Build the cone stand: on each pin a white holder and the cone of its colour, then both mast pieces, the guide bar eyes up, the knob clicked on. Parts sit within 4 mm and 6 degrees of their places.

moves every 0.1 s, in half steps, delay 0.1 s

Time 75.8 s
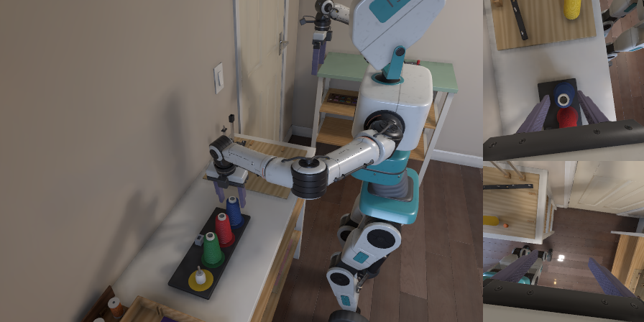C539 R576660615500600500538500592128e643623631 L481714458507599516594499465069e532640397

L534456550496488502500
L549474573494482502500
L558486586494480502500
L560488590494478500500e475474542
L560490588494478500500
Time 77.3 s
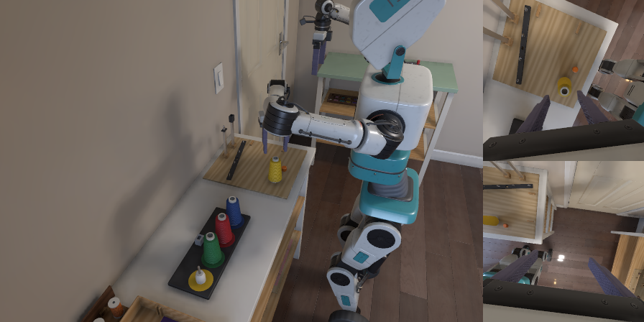C539 R576660615500600500538500592128e643623631 L522707518500600500599500515069e518626444

hold
hold
hold
L500518500
L500538498
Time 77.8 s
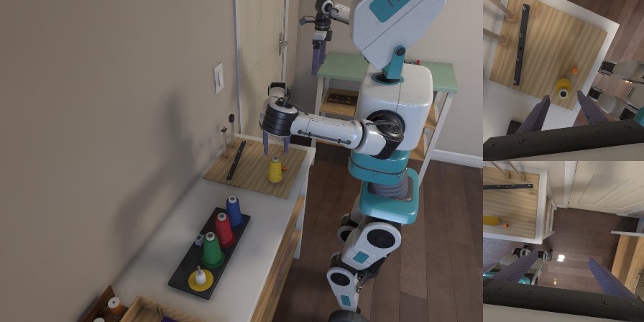C539 R576660615500600500538500592128e643623631 L522709518500600500599500515069e517627444

L500554498
L498560500
L498556500
L500544500
L502524498
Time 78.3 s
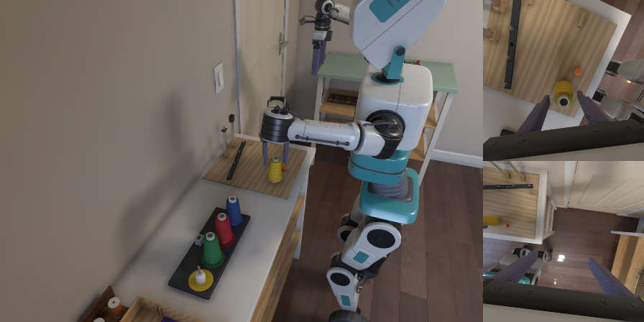C539 R576660615500600500538500592128e643623631 L522724517500600500599500515069e516634446

hold
L500500500
hold
L500500500500500500473
hold
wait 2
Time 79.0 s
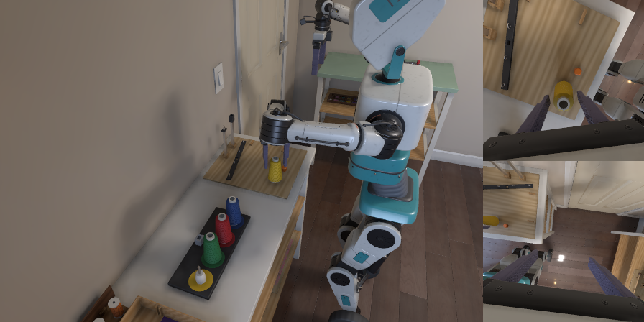C539 R576660615500600500538500592128e643623631 L522725517500600500599500515069e516635446

hold
hold
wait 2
L498480496500500500504e502486496
L491460487e505474484
L479448463
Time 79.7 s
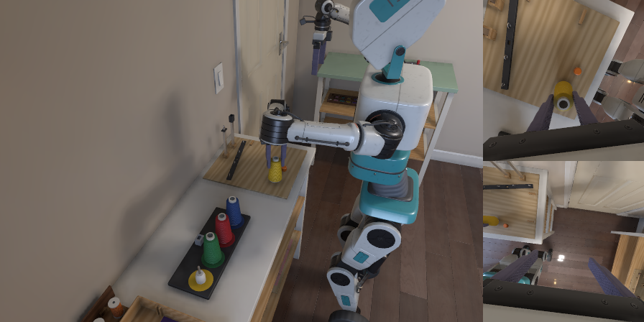C539 R576660615500600500538500592128e643623631 L522722517500600500599500515046e516632444

L468446438
L459446423
L456450417
L454450417
L454450417
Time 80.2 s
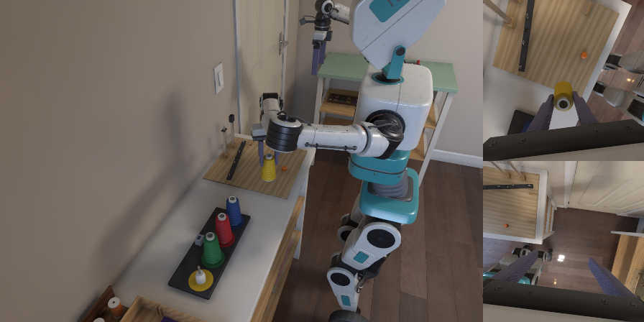C539 R576660615500600500538500592128e643623631 L513709500500600501599500515046e519628426

L454452417e531490432
L454454417e532492438
L454452417e530498444
L454452415e531500450
L454458413
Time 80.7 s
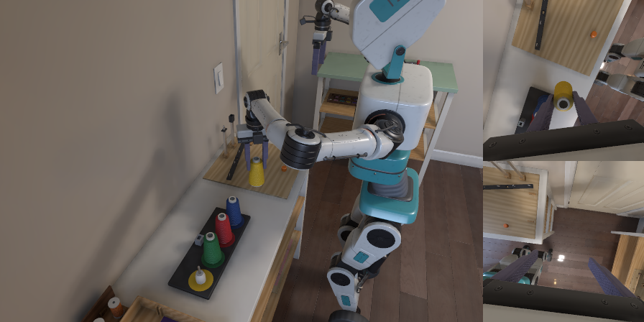C539 R576660615500600500538500592128e643623631 L499694475500600501599500515046e530627404

L454464413
L450476411
L449488407
L449496405
L447498407e517510479
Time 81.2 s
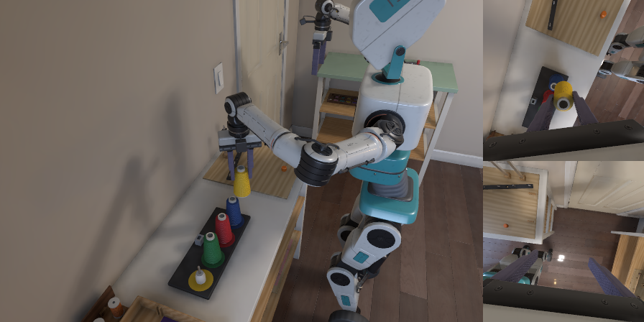C539 R576660615500600500538500592128e643623631 L487688453500600501599500515046e535630396

L447500407e513504485
L450500407e509504489
L449500405e506502494
L449500405e498502500
L449498407
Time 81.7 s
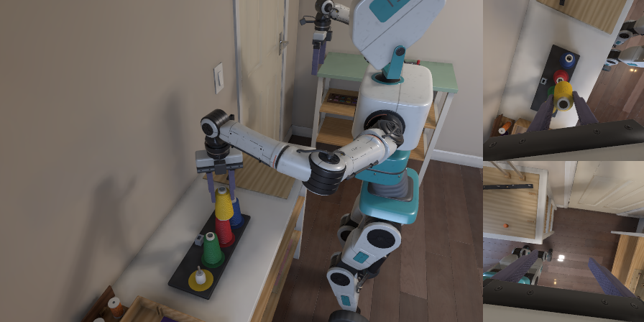C539 R576660615500600500538500592128e643623631 L472687425500600501599499515046e538632392

L450500409
L448504411
L452512415
L461536433
L471558452
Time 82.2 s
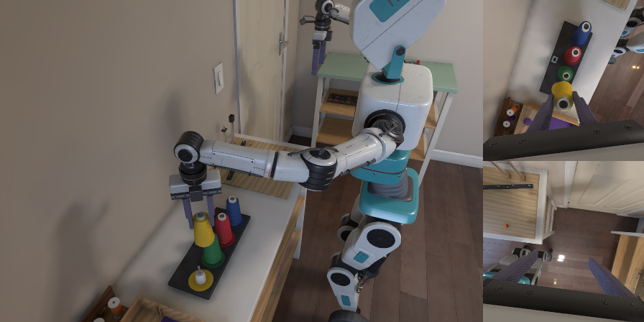C539 R576660615500600500538500592128e643623631 L459690400500600501599499515046e533633398

L482562471
L491552487
L496528496
L498508500
hold
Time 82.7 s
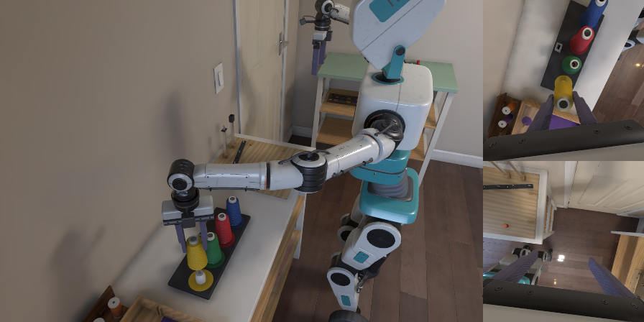C539 R576660615500600500538500592128e643623631 L456702395500600500599500515046e531637399

hold
L502512500
L502528500
L500542500
L500552502
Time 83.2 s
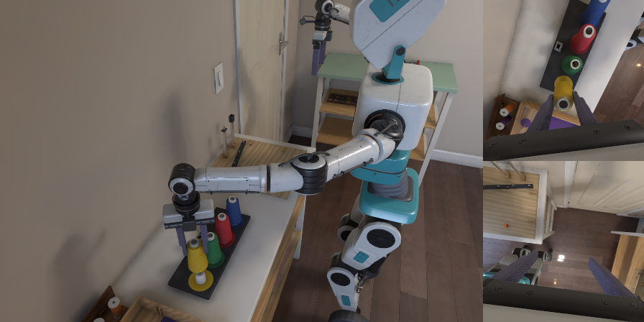C539 R576660615500600500538500592128e643623631 L456708395500600500599500515046e531639399

L500560500
L500560500
L500550500
L500536500
L500518500
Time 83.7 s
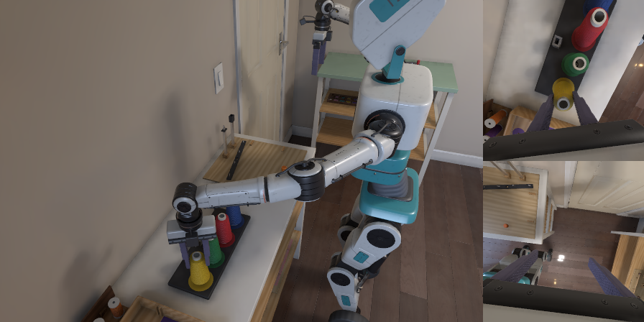C539 R576660615500600500538500592128e643623631 L456722395500600500599500515046e531645399

hold
L500500502
hold
L500500500500500500524
hold
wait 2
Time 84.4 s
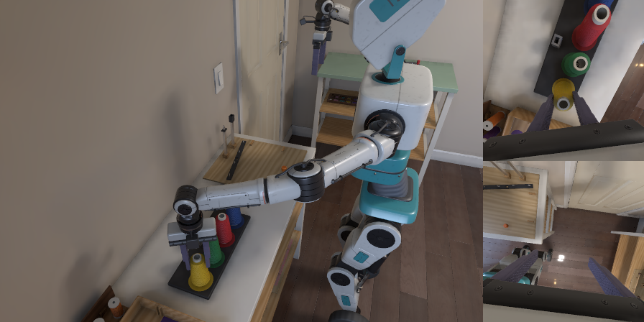C539 R576660615500600500538500592128e643623631 L456723395500600500599500515046e530645399

hold
hold
hold
hold
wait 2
L500476500
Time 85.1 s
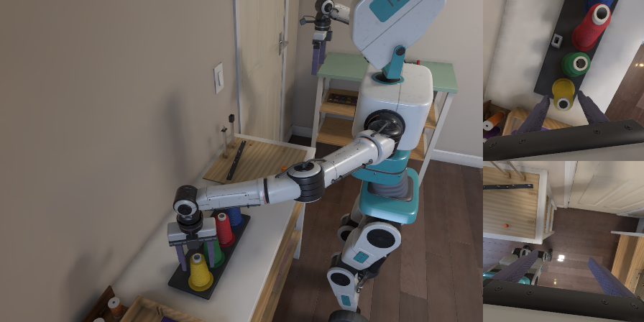C539 R576660615500600500538500592128e643623631 L456723395500600500599500515070e530645399

L500452502
L501432516502498500500e504470498
L504426536504494500500e506468496
L509442566506490500500e508474493
L512464589508486501500e511482489
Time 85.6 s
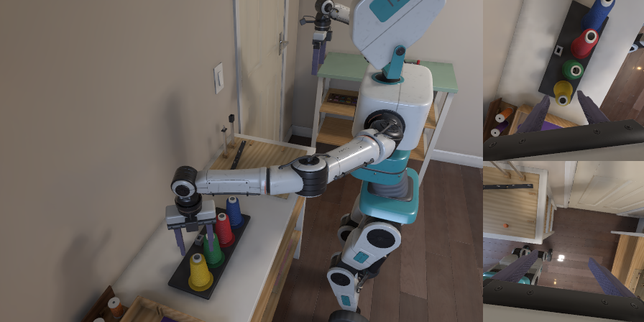C539 R576660615500600500538500592128e643623631 L456708401499600502598500518070e532639398

L513478605510482501500
L514486611512482503500
L512488615514482503500
L512488613514482503500
L512490613512482503500
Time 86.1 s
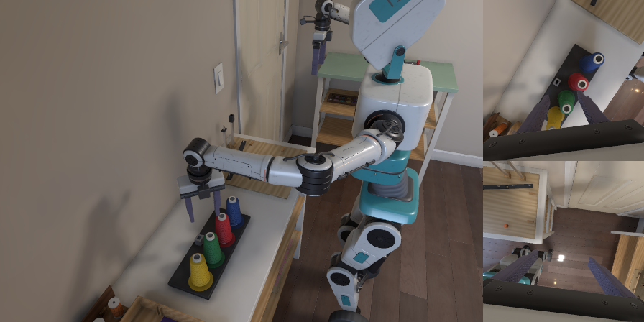C539 R576660615500600500538500592128e643623631 L460702430496599512594500534070e534637396

L512490613512482505500
L512488613512482505500e491486515
L512488611512482505500
L512488611512482505500
L512488611510482505500
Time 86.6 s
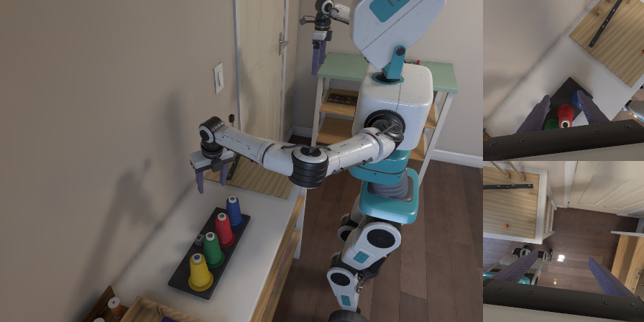C539 R576660615500600500538500592128e643623631 L463699461488597521587500549070e531634400

L510486612511482507500
L510488612511482507500
L510488612511482507500
L510488612511482507500e478482552
L512488611511482507500e480478556
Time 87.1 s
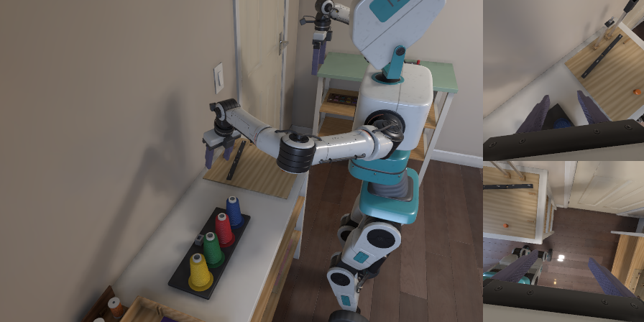C539 R576660615500600500538500592128e643623631 L466696494477594527576500565070e523630414

L510486610511482509500e480480562
L510486610511482509500e481482569
L510486610509482509500
L510488610509482509500
L510488610509482509500
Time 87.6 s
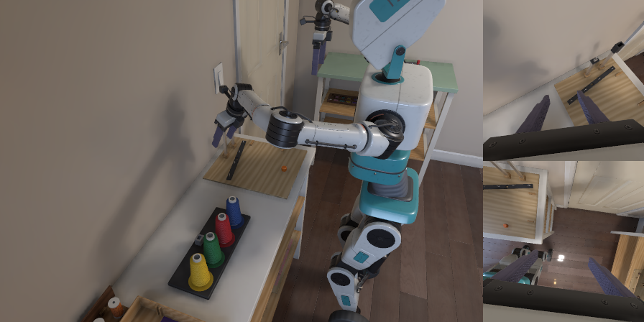C539 R576660615500600500538500592128e643623631 L469692525464589529564500577070e518625434

L512486609509482509500
L510486610509482509500
L509486608509484511500e511488603
L509486608507484512500
L509486608507482512500
